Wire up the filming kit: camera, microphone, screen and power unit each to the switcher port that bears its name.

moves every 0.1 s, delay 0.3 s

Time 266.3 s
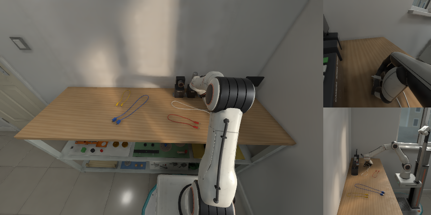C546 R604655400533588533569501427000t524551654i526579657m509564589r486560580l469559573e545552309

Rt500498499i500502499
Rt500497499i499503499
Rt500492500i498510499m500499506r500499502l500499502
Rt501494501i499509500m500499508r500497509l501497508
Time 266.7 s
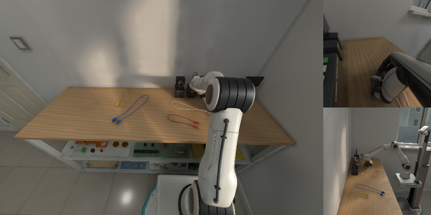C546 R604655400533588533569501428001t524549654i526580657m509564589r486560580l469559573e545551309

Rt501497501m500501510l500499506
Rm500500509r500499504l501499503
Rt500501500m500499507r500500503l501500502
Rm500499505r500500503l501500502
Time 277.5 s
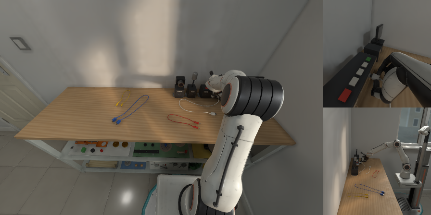C546 R613646421503589545600499496005t524548655i525585656m509565588r486561579l469559572e551546300

Rt504519492i504482490
Rt504521491i504480489
hold
R499499502501499500500t504520491i503479488
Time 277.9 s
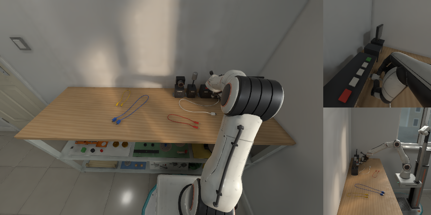C546 R613646421503589545600499496004t524549654i525585656m509565588r486561579l469559572e551546300

R499500502503498500500
R499500503503500500500
R499499505502502500500
R498499506502502499500
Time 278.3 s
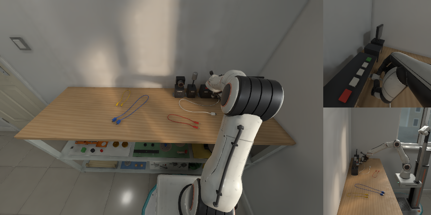C546 R613646421503589545600499496004t524549654i525585656m509565588r486561579l469559572e551546300

R498499506
R498499507501500500500
R499498508
R499498509500500500500
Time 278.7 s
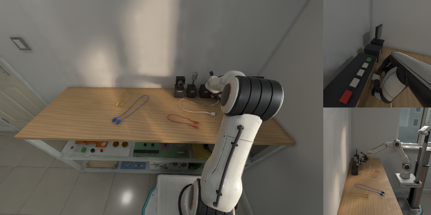C546 R613647422504587549600498495004t523549654i525585656m509565588r486561579l469559572e551546300

R499499507
R499499507t505520490i504480489
hold
R500498504499497500500
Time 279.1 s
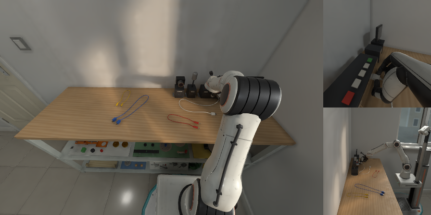C546 R613647424504587549600499493004t522550653i525585656m509565588r486561579l469559572e551547301

R500498502498495500500
hold
hold
hold
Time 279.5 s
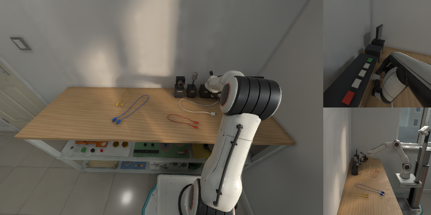C546 R613647424503587549600499495004t522549653i525585656m509565588r486561579l469559572e552547301

R499498503499499500500t502510496i502489495
Rt500501500i500499500
Rt500499500i500501500
R499499502t501499500i500501500
Rt501498499i500501499
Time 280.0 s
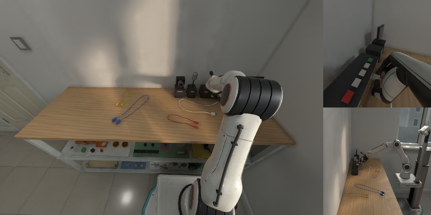C546 R613647423503588548600499497004t522549653i525585656m509565588r486561579l469559572e552547301

R500499500i500502500
Rt500498500i500502500
hold
Rm500499504r500499502l500499502
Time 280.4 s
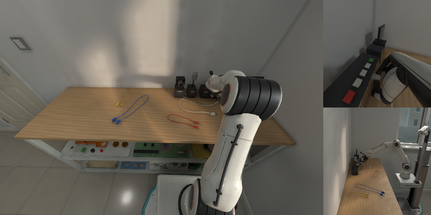C546 R613646424502588547600499498008t523547654i525587656m509565588r486561579l469559572e552547301

Rt501499501m500497510r501495505l501497507
Rt502498501m500497510r500499507l501498505
Ri500501500m499499510r500499505l500500506
Rm499500507r500499509l501499505
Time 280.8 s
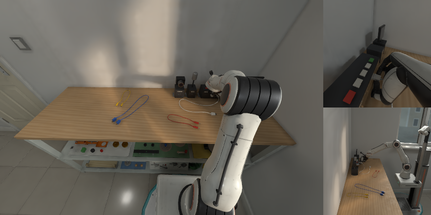C546 R613646424502588547600499498010t523545654i525589656m509564591r486560580l468559573e552547301

R500497498l501499506
R500494497m500500503r500499506l501498504
R500491495l501500502
R499489491
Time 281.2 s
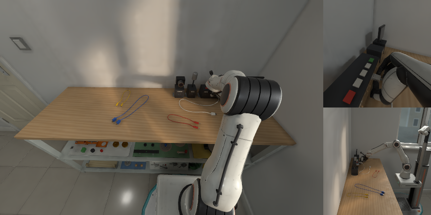C546 R613646424502588547600499498011t524543654i525591656m509561603r486557590l469556581e552547301

R499488485500502500500l500500501
R498488477500506500500
R494490474500512501500
R488493475500521501500
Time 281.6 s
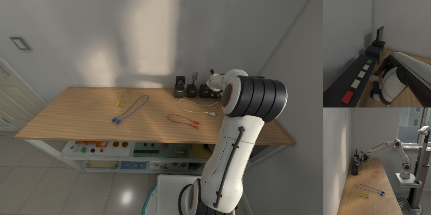C546 R613643421503588547600499497011t524543654i525591656m509561605r486557594l470556584e551545298

R483495478499527501500l501500500
R480497479499529501500
R480499480499529501500
R479500481499530502500
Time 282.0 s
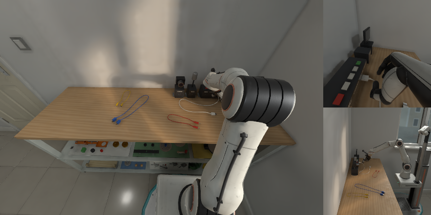C546 R610639411513587547597500474011t524543654i525591656m509561605r486557594l469555585e548542293

R479501481499530502500
R479501480500530502500
R480502480500530501500
R480503481500530501500
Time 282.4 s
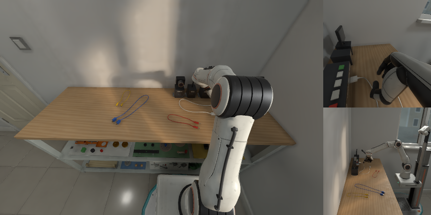C546 R603638402530588538576502435011t524543654i525591656m509561605r486557594l470555585e544545299

R481505482500529502500
R482508482500529502500
R484511484500528501500
R487513487500526501500
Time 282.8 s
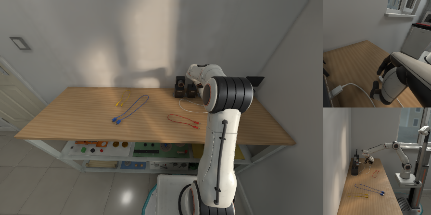C546 R594639392542588523540504409011t524543654i525591656m509561605r486557594l470555585e542550308

R491515490500522501500
R496518494500515501500
R498516497500509501500
R499508498
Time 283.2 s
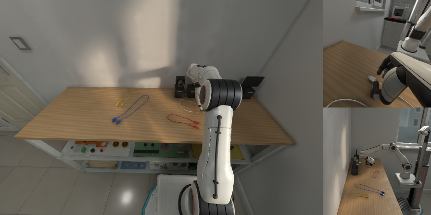C546 R588643385547588505502505400011t524543654i525591656m509561605r486557594l470555585e544557316

R500502499500501500500
R500499499
hold
hold
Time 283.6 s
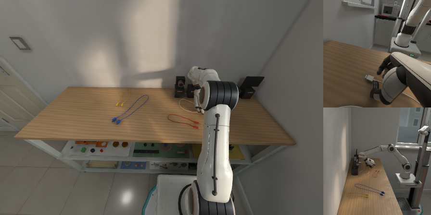C546 R587649384547588500490505401011t524543654i525591656m509561605r486557594l470555585e545561320

R511506497
R521513496501500500500
R517515496
R505512498
R500509499
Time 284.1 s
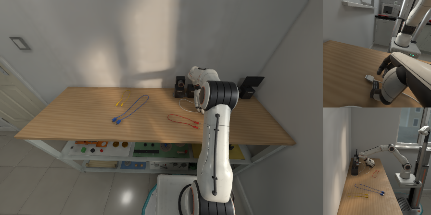C546 R589649384547588500490505401011t524543654i525591656m509561605r486557594l470555585e546561320

R499507499
R500504499
Ri499500501
R500503500i499500502
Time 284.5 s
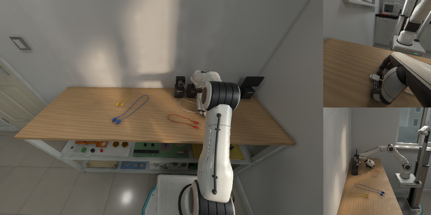C546 R593655383547588500490506401011t524543654i525591656m509561605r486557594l470555585e548562321

Rt500501500i499500501
Rt500505499i500497500m500501497r500501497l500501498
Rt501512496i501490497m500500496r500500496l501500496
Rt502519492i503484493m500500495r500500496l501500496
Rt502519491i503483492m500500495r500500496l501501496
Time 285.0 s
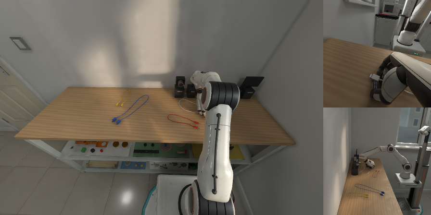C546 R593656383547588500490505401010t525544654i525590655m509561605r486557594l470555585e548563321

Rt502518492m500500496r500500496l501501496
R501499500i502482493m500500496r500500496
R501496500m500500496r500501496l500501497
R501492499m500500496r499501496l500501497
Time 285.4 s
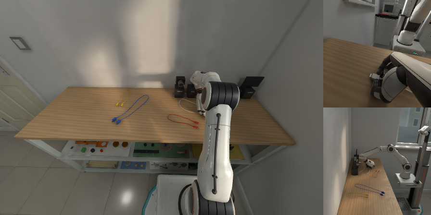C546 R593656383547588500490505401003t525550653i526587654m509562598r486557588l470556579e548563321

R500488499t502516492i503484492m500500496r499501496l500501497
R500486499t501512494i502488494m500500496r499501496l500501497
R500486499t501508496i502492496m501501496r500501496l500501497
R501490499t500506497i501493497r500502498
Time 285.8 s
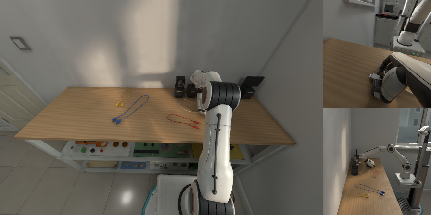C546 R593654383547588500490506401003t525550654i525586656m509562593r486558583l470558575e548562321

R500495499m500502498l500501499
Rr499502499
R500499500t501509497i502491497r499502499
R500499499500500499500
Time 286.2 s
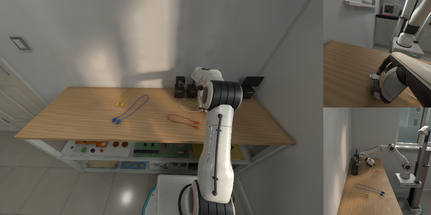C546 R593649383547588501490506401004t525549654i525586655m510563589r486559579l469559572e548560319

R500499499
hold
R503498500500499500500
R514491502500492501500
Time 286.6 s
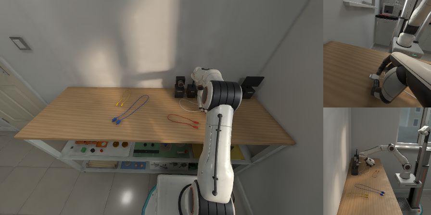C546 R593649383548588500490506401004t525549654i526586656m509564588r485561579l469560572e548561319

R528484506499485501500
R540482509499479501500t501510496i501490496m500500501r500501500
R548486512499474501500t502512494i502488494
R552489512499472501500t502515493i502486493
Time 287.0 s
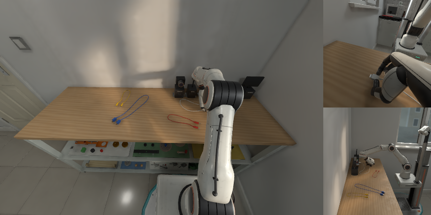C546 R597647384547588504498505400004t525549654i526586656m509564588r485561579l469560572e548560318

R553492513499472500500t502517492i502484492
R554495513499472500500t503519491i503483491
R554497513500472499500t503521490i504481490
R555499513500471499500
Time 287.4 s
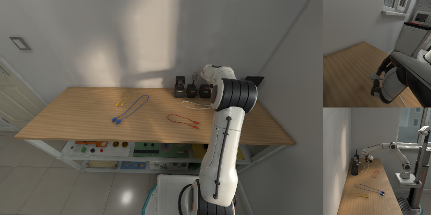C546 R618641390540590518536503407004t525549654i525586656m509564589r486561579l469560572e552555313

R554499514500472499500
R555500515500472499500i503480489
R555501515500471499500
R554504514500472498500
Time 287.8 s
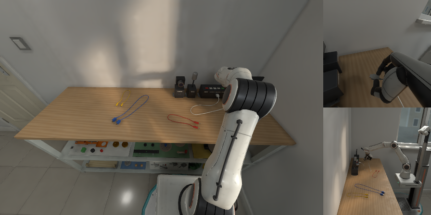C546 R641641397529591531571502430004t525550654i527586656m509564589r486561579l469560572e558552307

R552506514500473498500
R545506515501476498500
R535505517502481498500
R521503520502487498500
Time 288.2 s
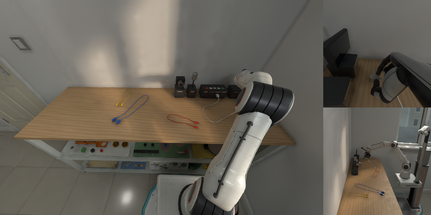C546 R664643405514592537594500465004t525550654i528586656m509564589r486561579l469560572e567554305

R509501521501493499500
R502499514501497499500
R500499505
hold
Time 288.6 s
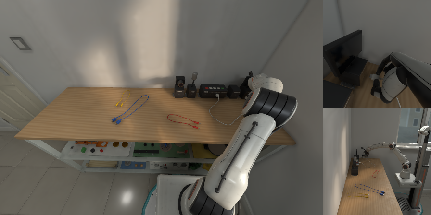C546 R676646413504592539600500490004t525550654i528586656m509564589r486561579l469560572e577561307

Rt503516492i501484491m500500499
R499499500501500499500t503512495i500488494m500501498r500501498l500501499
Rt502508497i499491496
Rt502509496r500500499
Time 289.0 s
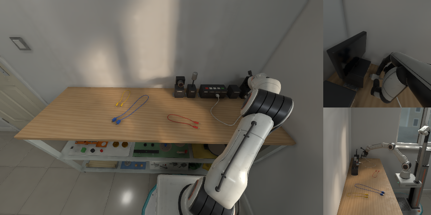C546 R676646415504592540600499492004t525550654i528586656m509564589r486561579l469560572e579564309

Ri501492496m500499501r500500501l501499501
hold
hold
hold
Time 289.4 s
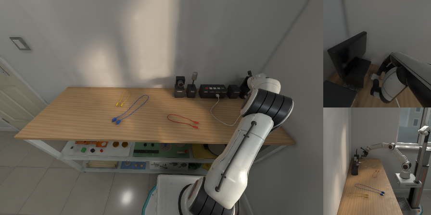C546 R676646416505591540600498492005t526549655i525586656m509565587r486562578l468561571e579563308

R498498499
hold
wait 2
R501499502502495500500
R502499504504491499500
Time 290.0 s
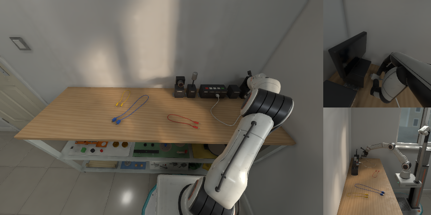C546 R676646416505591540600498492004t526549654i525586656m509564588r486562579l469560572e578563308

R502499503503493499500i502490496m500500501
R500498502t501512494i502488494
R499498502501500500500t501512495i502489495
R499498502t500509496i501492496m500500499
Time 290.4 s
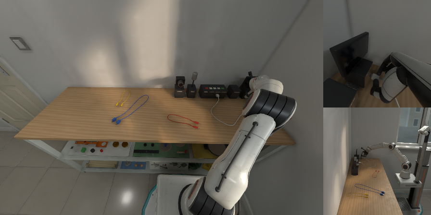C546 R677646417502590543600498500004t526549654i525586656m509564588r486562579l469560572e579563307

R499498503
R499498503
R499499502t502510496i502490496m500500501
Rt502512495i502488495
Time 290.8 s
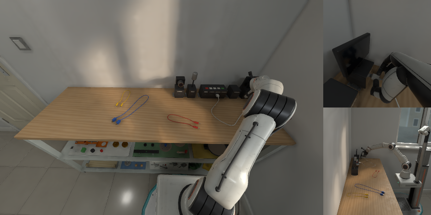C546 R677646418502590544600498500004t526549654i525586656m509564589r486562579l469560572e580563308

Rt503514493i503486493
Rt503516492i503484492
Rt503518491i504482491
Rt503520490i504480490
hold
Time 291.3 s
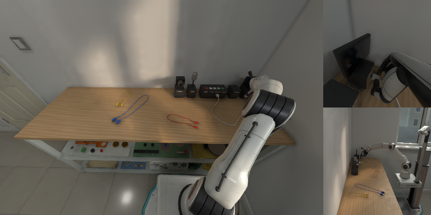C546 R677646419502590544600498500004t525550654i525586656m509564589r486562579l469560572e580564308

R497499502502503500500i502480489
R496499502504506501500
R496499504503506500500
R497499505502504500500
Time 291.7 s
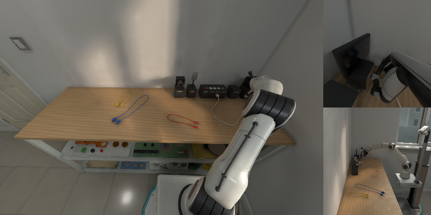C546 R677646419502589545600498499003t525550654i528586656m509564589r486562579l469560572e580564308

R497499506502502500500
R497499506501501500500
R497499507
R498499508500500499500
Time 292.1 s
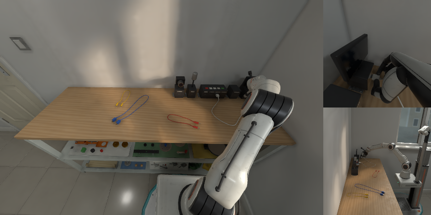C546 R677646420505587548600499491004t524550654i526587656m509564589r486562579l469560572e579564309

R498498509
R498499508
hold
hold
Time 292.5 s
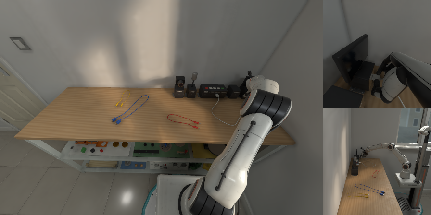C546 R677646421506587549600499490004t524550654i526587656m509564589r486562579l469560572e579565310

R498499504499498500500
R499498502498496500500
R499498501
hold
Rt503520490
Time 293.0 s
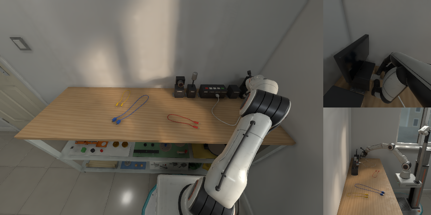C546 R677646422506587548600499491004t523550654i526586656m509564589r486562579l469560572e579565310

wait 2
Rt501510495i501489495
Rt501500500i500499500
Rt500499500i500501500
Rt501498500i501502500
Rt500498500i500502500
Rt500498500i500502500
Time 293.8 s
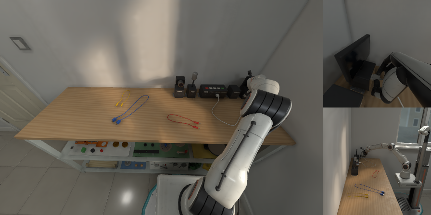C546 R677646421504588548600499493004t523549654i525586656m509564589r486562579l469560572e580565310

hold
hold
R499499499t501498500m500499502r500499502l500499502
Rm500499508l501496504
